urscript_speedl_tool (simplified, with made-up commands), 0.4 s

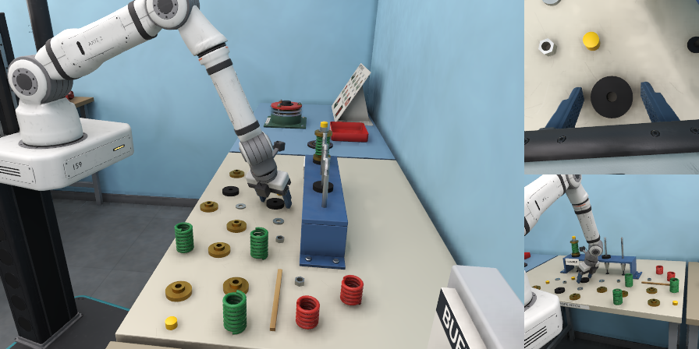R 42 490 996, 25 86 45, 88 0 -48, 72. Base. Camera 507, 0 38 92, 100 -1 0

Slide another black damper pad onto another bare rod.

speedl(in_tool([-0.002, -0.001, 0.000, 0.00, 0.00, 0.00]), a=5)
rq_move(171)
set_base([0.000, 0.000, 0.000])
